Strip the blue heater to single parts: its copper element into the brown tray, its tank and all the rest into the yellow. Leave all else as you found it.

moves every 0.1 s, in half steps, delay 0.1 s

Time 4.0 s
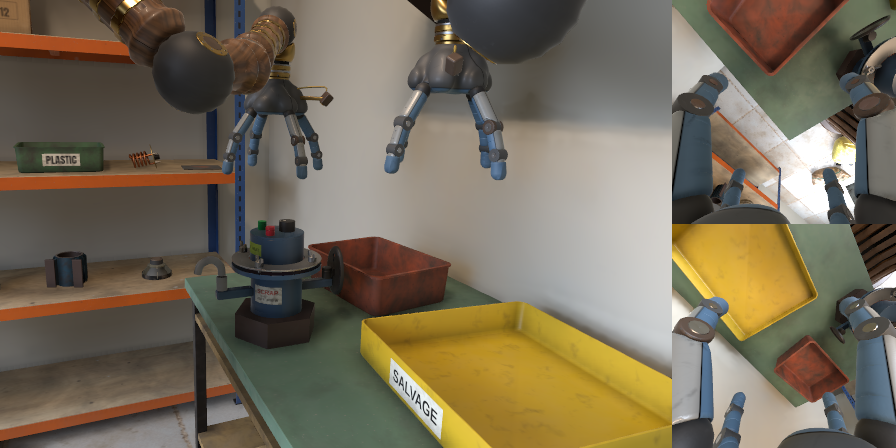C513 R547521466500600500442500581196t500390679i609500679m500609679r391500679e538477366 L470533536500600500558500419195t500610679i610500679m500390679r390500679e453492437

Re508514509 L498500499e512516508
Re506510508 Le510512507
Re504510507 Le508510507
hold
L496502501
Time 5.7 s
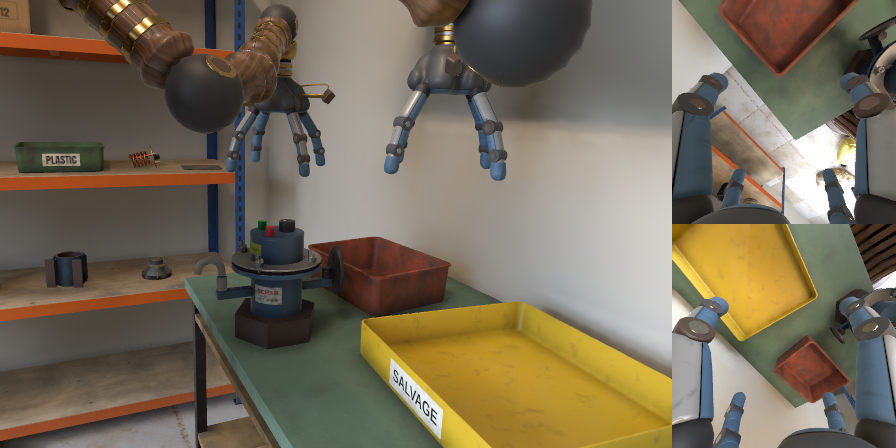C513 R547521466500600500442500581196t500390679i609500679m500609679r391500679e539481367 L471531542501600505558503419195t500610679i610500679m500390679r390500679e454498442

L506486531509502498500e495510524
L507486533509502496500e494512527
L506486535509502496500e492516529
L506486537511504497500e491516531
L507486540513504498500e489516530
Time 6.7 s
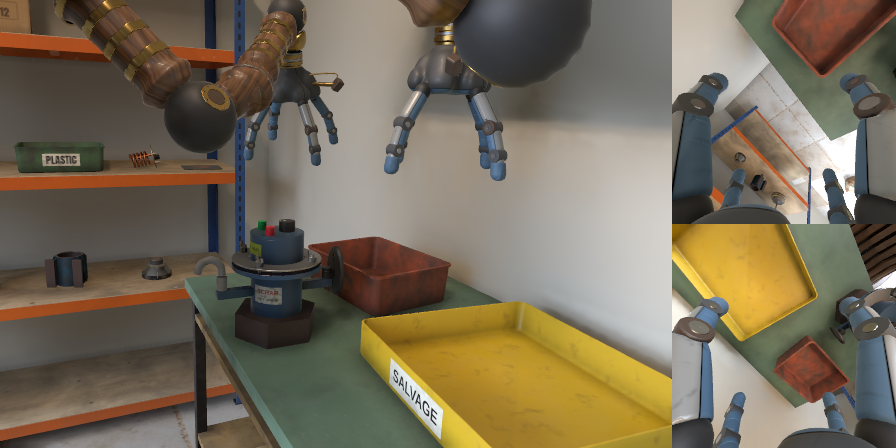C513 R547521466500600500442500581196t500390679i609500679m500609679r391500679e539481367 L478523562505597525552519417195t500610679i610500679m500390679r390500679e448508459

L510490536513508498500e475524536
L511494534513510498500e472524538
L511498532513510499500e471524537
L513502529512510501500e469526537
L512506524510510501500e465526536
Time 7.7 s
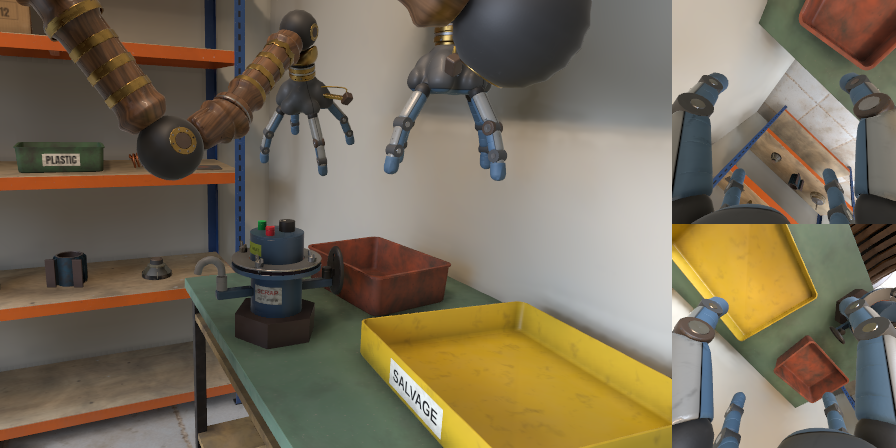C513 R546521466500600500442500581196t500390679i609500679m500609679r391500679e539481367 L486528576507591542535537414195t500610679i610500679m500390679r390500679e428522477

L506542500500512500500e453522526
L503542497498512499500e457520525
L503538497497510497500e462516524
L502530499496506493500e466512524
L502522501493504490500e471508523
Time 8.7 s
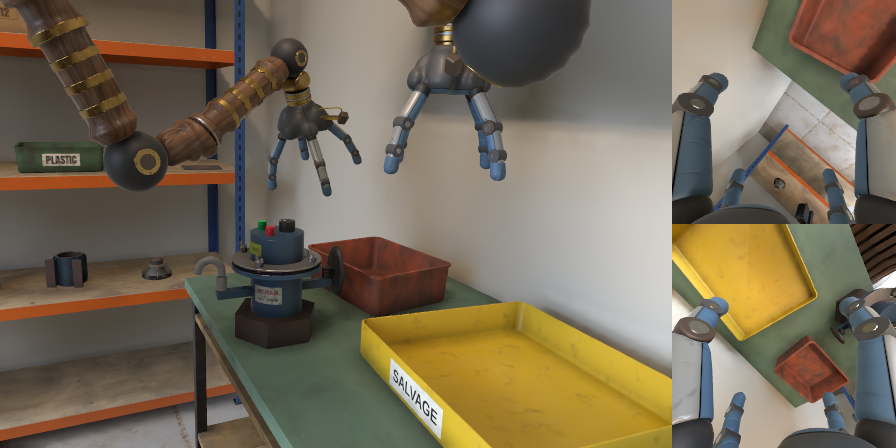C513 R546521466500600500442500581196t500390679i609500679m500609679r391500679e539481367 L490539577525592532530524408195t500610679i610500679m500390679r390500679e410528490

L501476513490498478500e485498531
L501474513489498480500e484496533
L499474512489500480500e482496532
R498500499 L497472512489500480500e481496530
L493472508489500480500e480498527
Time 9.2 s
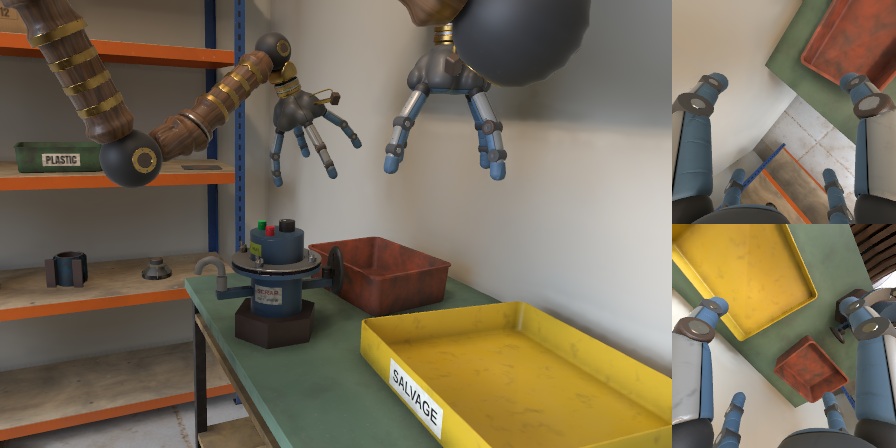C513 R546521467500600500442500581196t500390679i609500679m500609679r391500679e539481367 L491533580541588523535509407195t500610679i610500679m500390679r390500679e405528497

L492470506489500480500e478498527
L490472505489500480500e476498526
L489470503489500482500e475496528
L487470501487500482500e476496526
L485470500487502482500e474498526
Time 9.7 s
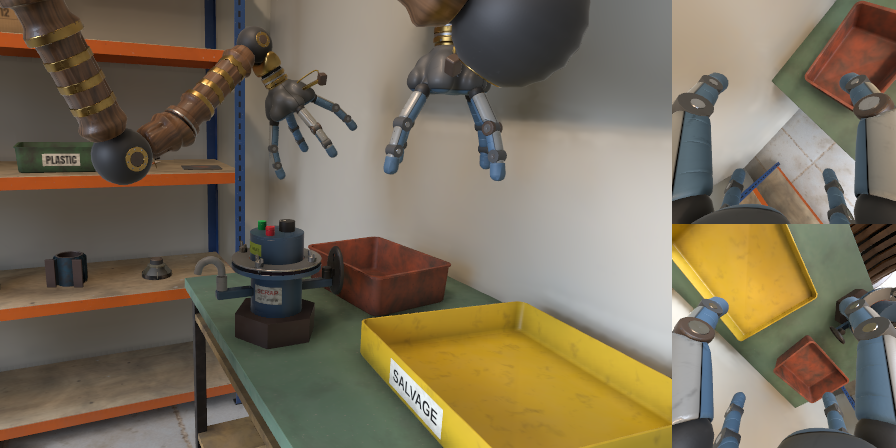C513 R546521467500600500442500581196t500390679i609500679m500609679r391500679e539481367 L489525581555582514535493407195t500610679i610500679m500390679r390500679e398528504

L484472497486502483500e472498523
L482470497486502483500e472496523
L481470494486502483500e471496521
L479470492486502483500e472498519
L478470490485502485500e470498518
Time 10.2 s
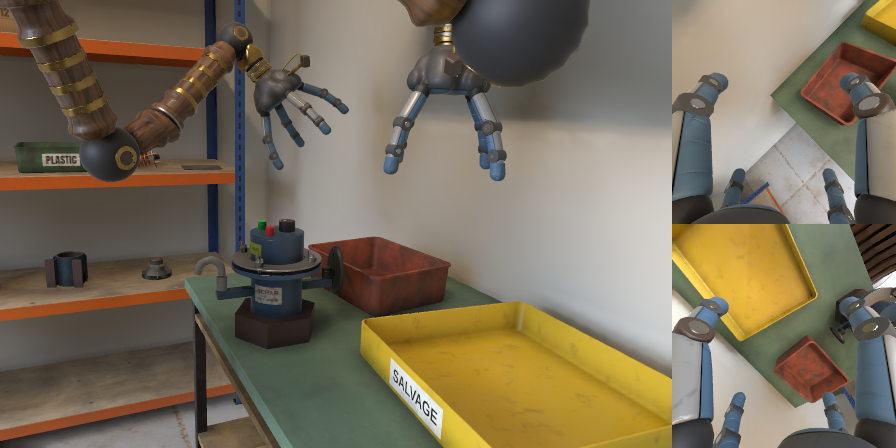C513 R546521467500600500442500581196t500390679i609500679m500609679r391500679e539481367 L485517579567574504532476408195t500610679i610500679m500390679r390500679e390527509

L478472490487502486500e470496518
L477472487487504488500e470496516
L477472485485504487500e470496516
L477472485485504487500e470496516
L478476483486506490500e470496518
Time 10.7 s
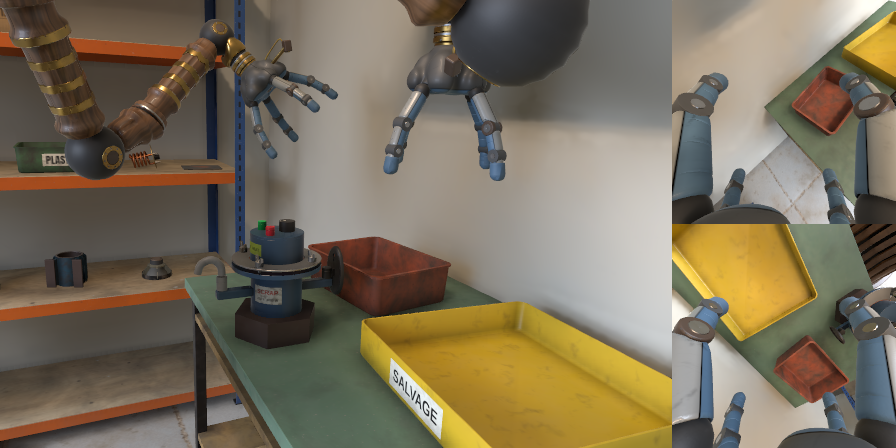C513 R546521467500600500442500581196t500390679i609500679m500609679r391500679e539481367 L480510576575565493526461412195t500610679i610500679m500390679r390500679e381527512

L478478481488508492500e472494519
L479482479487508494500e471490521
L481486478487510496500e471488523
L484490477487512501500e471486527
L486496477489512503500e470484531
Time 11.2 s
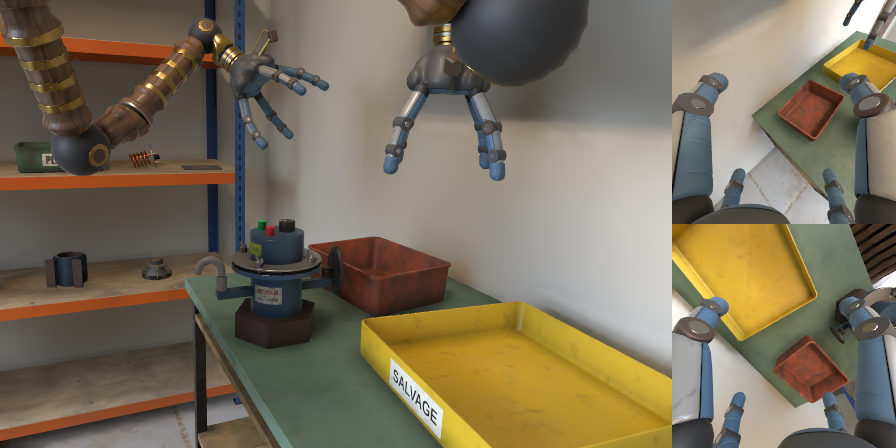C513 R546521467500600500442500581196t500390679i609500679m500609679r391500679e539481367 L475505570577561480518450415195t500610679i610500679m500390679r390500679e372525517

L484502477488512505500e468484530
L482508476490512507500e466482530
L479514477489512509500e466480532
L477520479488512511500e466478532
L475522478488512513500e464478529
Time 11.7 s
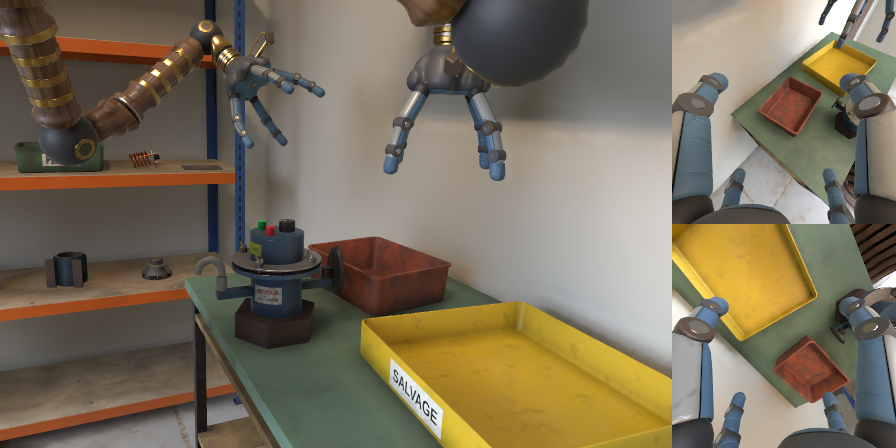C513 R546521467500600500442500581196t500390679i609500679m500609679r391500679e539481367 L470509564569563466513442419195t500610679i610500679m500390679r390500679e362521523

L471524479488512513500e465476527
L468526480488510513500e464478525
L466526480488508513500e464480523
L464526481490508514500e465480521
L464528481490506514500e467478520
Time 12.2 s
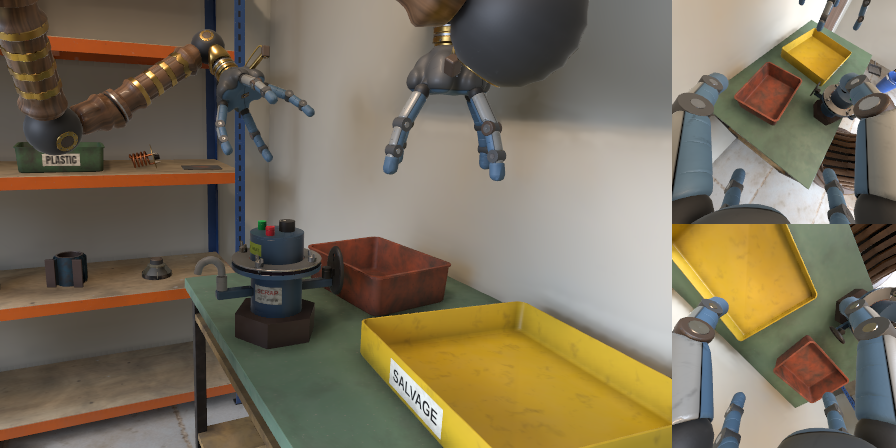C513 R546521467500600500442500581196t500390679i609500679m500609679r391500679e539481367 L461516558558567453514435425195t500610679i610500679m500390679r390500679e352517528

L463526483487506515500e468478518
L461526483488506513500e471480514
L461526485488504513500e469482512
L463524483488504513500e471482513
L463522485490504512500e474482511
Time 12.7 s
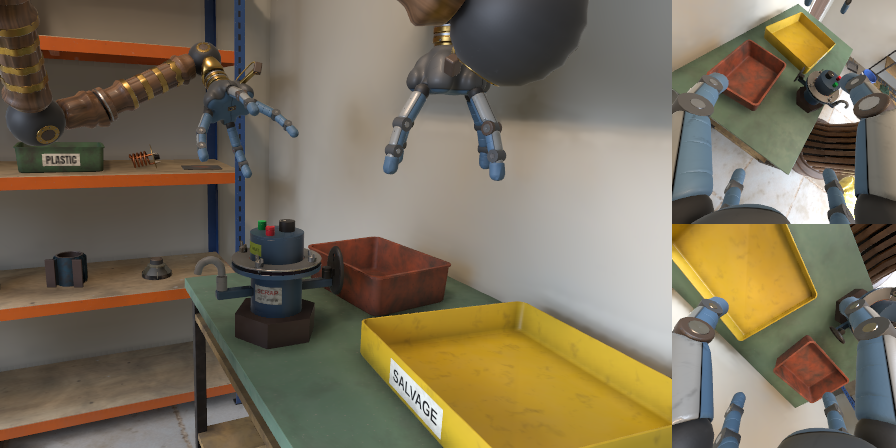C513 R546521467500600500442500581196t500390679i609500679m500609679r391500679e539481367 L451524554547567443520429432195t500610679i610500679m500390679r390500679e343512530

L465520486491502510500e474484509
L467518486491502510500e477486508
L468518487491502510500e481486509
L471516485491502510500e481486507
L473514486491502508500e484488506
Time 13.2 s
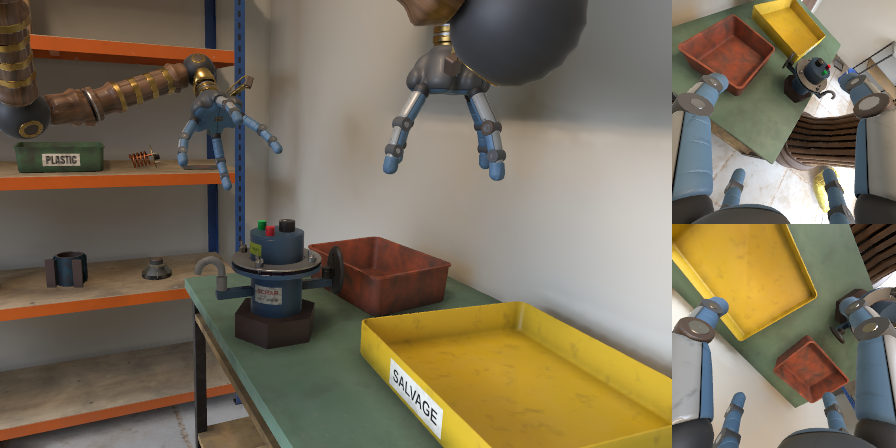C513 R546521467500600500442500581196t500390679i609500679m500609679r391500679e539481367 L442530551540566437525426438195t500610679i610500679m500390679r390500679e335510530

L474512488494500507500e486490504
L478510490494500507500e488492505
L482508491494502507500e492492506
L483506493e494492507
L487504494497500503500e494494505
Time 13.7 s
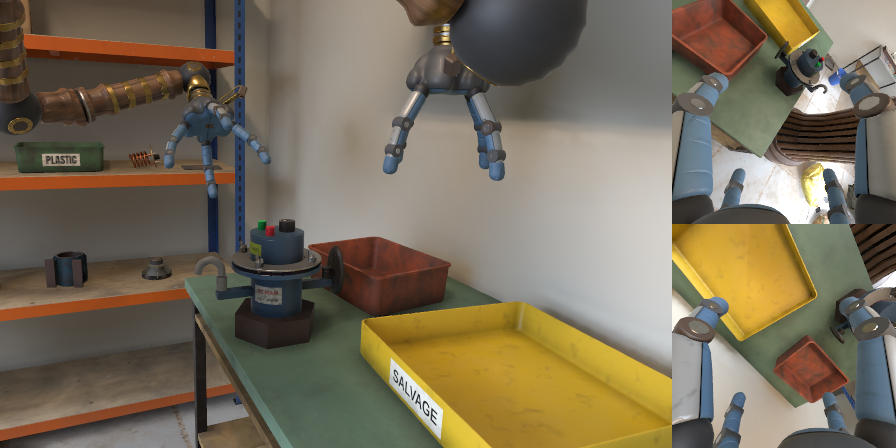C513 R546521467500600500442500581196t500390679i609500679m500609679r391500679e539481367 L436533549537565433529424442195t500610679i610500679m500390679r390500679e331508530

L490502493e497494503
L493502494499500502500
hold
hold
hold
hold
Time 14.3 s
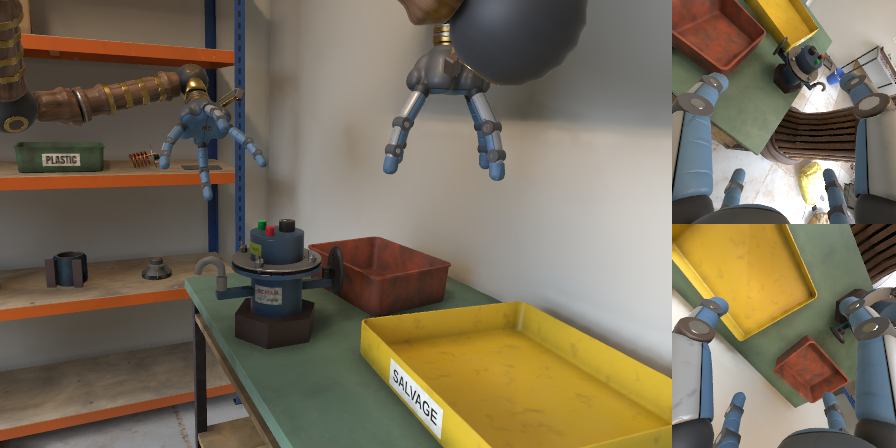C513 R546521467500600500442500581196t500390679i609500679m500609679r391500679e539481367 L434534548536564432530424443195t500610679i610500679m500390679r390500679e330507530

L499496496
L500496494
L500496494
hold
hold
R497498497
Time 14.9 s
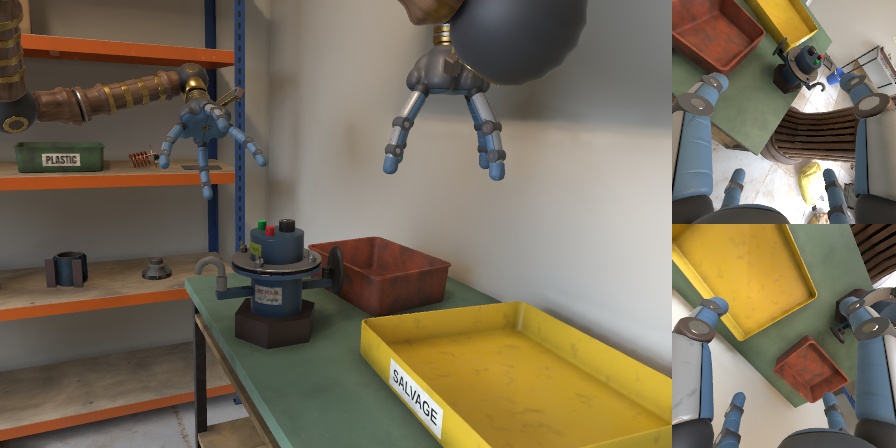C513 R546521467500600500442500581196t500390679i609500679m500609679r391500679e539481367 L434533548536564432530424443195t500610679i610500679m500390679r390500679e330507530

R488502499t500506500i494500500m500494500r506500500e504494501
R479504500t500512500i489500500m500489500r511500500e506488500
R473506499t500511500i489500500m500489500r511500500e511480497
R469506499500502500500t500509500i489500500m500489500r511500500e514474496
R461510499500504500500t500506500i489500500m500489500r511500500e513474498
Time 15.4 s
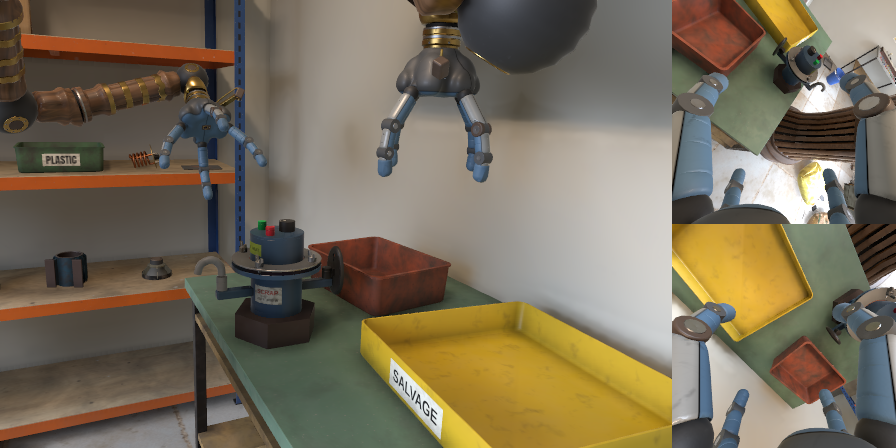C513 R541523467500600500442500582175t500403679i597500679m500597679r403500679e541477366 L434533548536564432530424443195t500610679i610500679m500390679r390500679e330508530

R454510501500504500500t500505500i489500500m500489500r511500500e513472504
R448512502501504502500t500505500i489500500m500489500r511500500e512476503
R445512503501504502500t500507500i489500500m500489500r511500500e513470506
R445514503500506500500t500508500i489500500m500489500r511500500e511472512
R445514503t500508500i489500500m500489500r511500500e504492516
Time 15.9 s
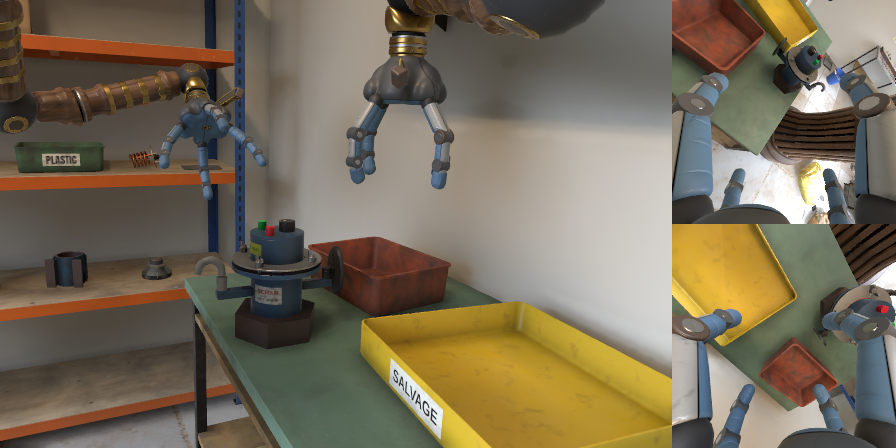C513 R527526469501600500446501584147t500413679i580500679m500580679r420500679e544469367 L434533548536564432530424443195t500610679i610500679m500390679r390500679e330507530

R446514501501504502500t500508500i489500500m500489500r511500500e494514515
R445514503501506502500t500509500i489500500m500489500r511500500e491520516
R445514503499506502500t500509500i488500500m500488500r512500500
R443514502500504500500t500509500i488500500m500488500r512500500
R445514503500504500500t500509500i488500500m500488500r512500500e504488522
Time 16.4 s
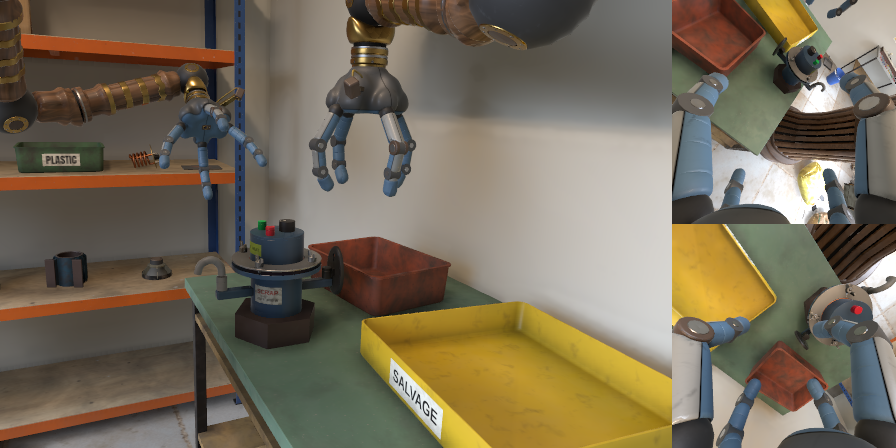C513 R512531470500600500450500587117t500427679i563500679m500563679r437500679e542474372 L434533548536564432530424443195t500610679i610500679m500390679r390500679e330508530

R445514503500506500500t500511500i487500500m500487500r512500500e507480525
R446514501500506500500t500512500i487500500m500487500r513500500e499498525
R443514502501504502500t500512500i487500500m500487500r513500500e491516524
R445514503501504502500t500513500i487500500m500487500r513500500
R449514502500504500500t500513500i487500500m500487500r513500500
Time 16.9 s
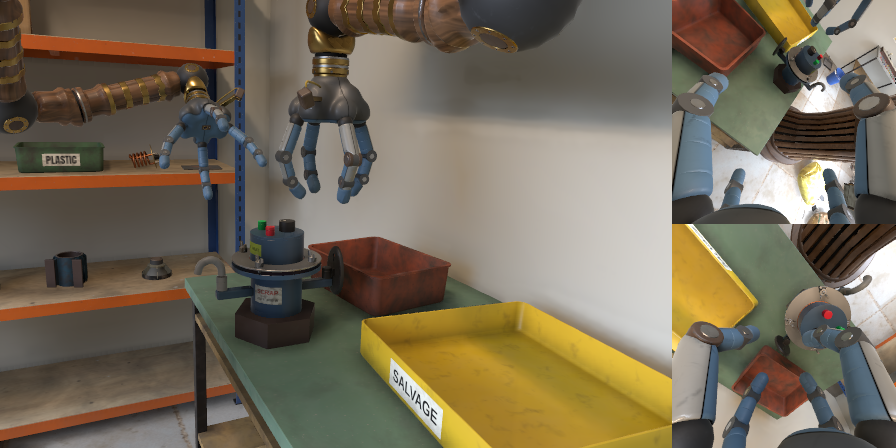C513 R497535472500600500455500589081t500444679i545500679m500545679r455500679e542474378 L434533548536564432530424443195t500610679i610500679m500390679r390500679e330508530

R449512502500504500500t500513499i487500499m500487499r513500499
R452512501500504500500t500513499i487500499m500487499r513500499
R460510501t500513500i494500500m500494500r506500500
R471506500t500512500i495500500m500495500r505500500
R475506499t500511500r503500500
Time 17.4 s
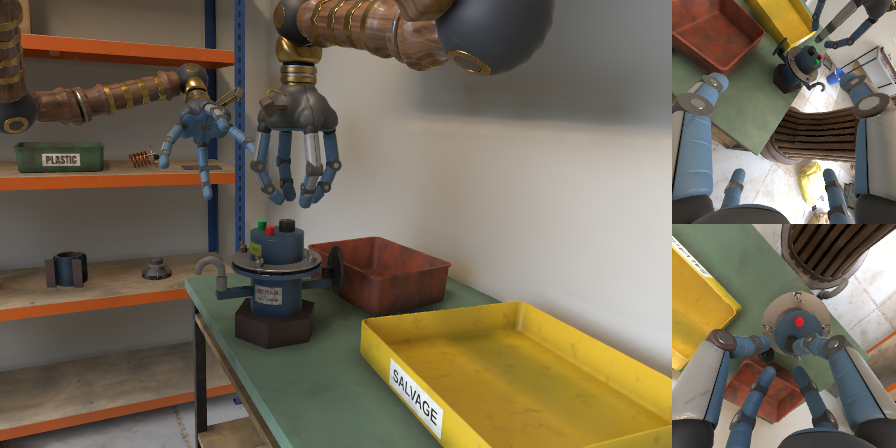C513 R485538473500600500457501590046t500465679i530500679m500530679r469500679e539478385 L434533548536564432530424443195t500610679i610500679m500390679r390500679e330508530

R478506498t500507496i485500494m500485494r515500494
R486502498t500501500i499500500m500499500r501500500
Rt500503499i496500498m500496498r504500498
Rt500511497i488500494m500488494r512500494
Rt500501501i504500502m500504502r496500502
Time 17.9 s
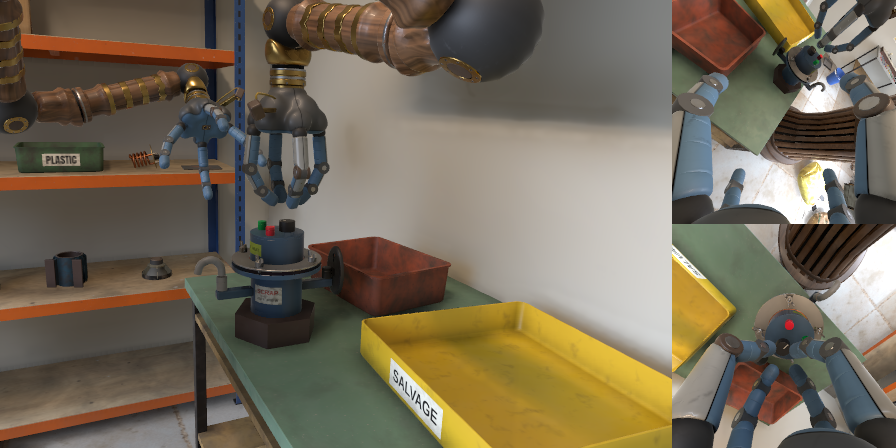C513 R482539474500600500457500590028t500474677i521500676m500521676r478500676e538479386 L434533548536564432530424443195t500610679i610500679m500390679r390500679e330508530

Rt500502499i497500499m500497499r503500499
Rt500494503i511500505m500511505r489500505
R499498496
hold
R499498496
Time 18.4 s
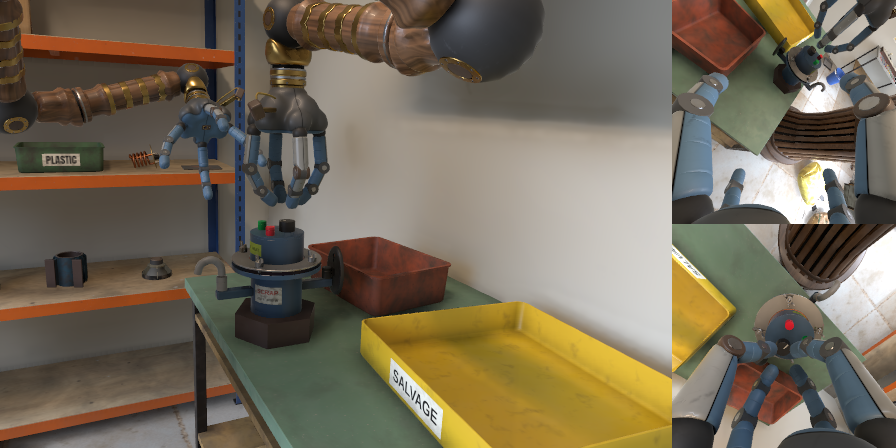C513 R482539473500600500457500590036t500472679i527500679m500527679r473500679e538479386 L434533548536564432530424443195t500610679i610500679m500390679r390500679e330508530

Ri501500500m500501500r499500500
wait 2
R503524497t500498500i502500500m500502500r498500500
R505546497502500501500
R504550495
R501540496e496510493
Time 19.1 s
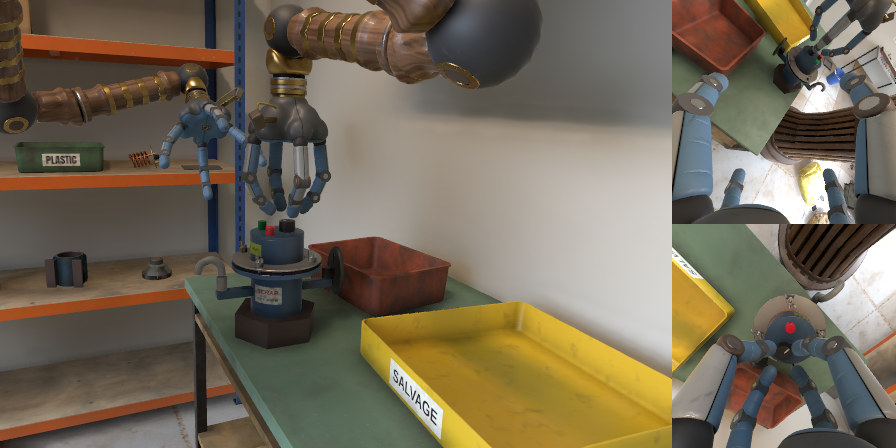C513 R483545473500600500457500590040t500470679i529500679m500529679r471500679e536483384 L434533548536564432530424443195t500610679i610500679m500390679r390500679e330508530

R499522498500500500500
hold
hold
hold
R501500496t500503500i497500500m500497500r503500500
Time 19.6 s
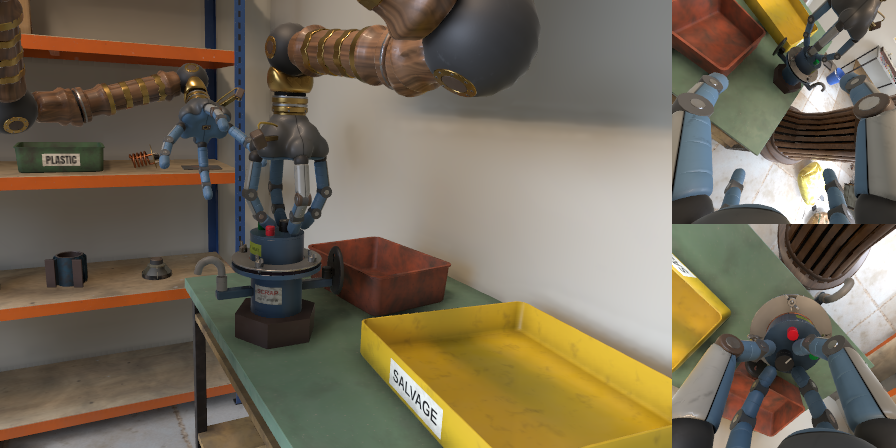C513 R483549473500600500457500590041t500470679i530500679m500530679r470500679e536483384 L434533548536564432530424443195t500610679i610500679m500390679r390500679e330508530

Rt500505500i495500500m500495500r505500500
Rt500505500
Rt500505500i495500500m500495500r505500500
R499498498t500505500i495500500m500495500r505500500
Rt500505500i495500500m500495500r505500500
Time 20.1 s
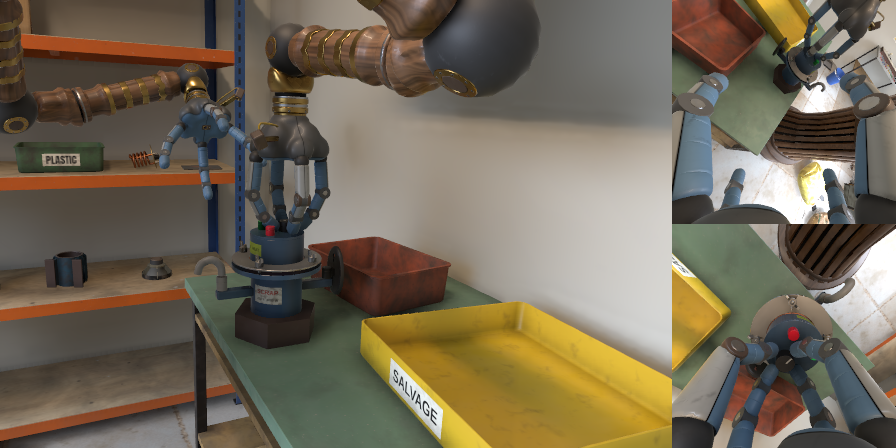C513 R483550473500600500457500590028t500477679i524500679m500524679r476500679e536483383 L434533548536564432530424443195t500610679i610500679m500390679r390500679e330508530

Rt500505500i494500500m500499500r505500500
Rt500501500i498500499m500497499r502500499
Rt500506496i490500494m500489494r510500494
Rt500511493i482500489m500480489r518500489
Rt500515491i477500486m500476486r522500487
Rt500514492i478500487
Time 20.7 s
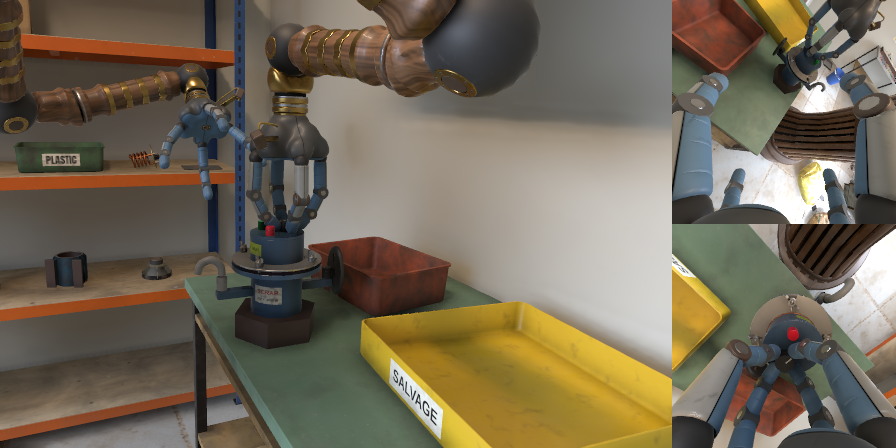C513 R483550473500600500457500590023t500480678i521500678m500522679r479500678e536483383 L434533548536564432530424443195t500610679i610500679m500390679r390500679e330508530

R499492496
R499478496i479501488
R503466497
R515468492
R533478487
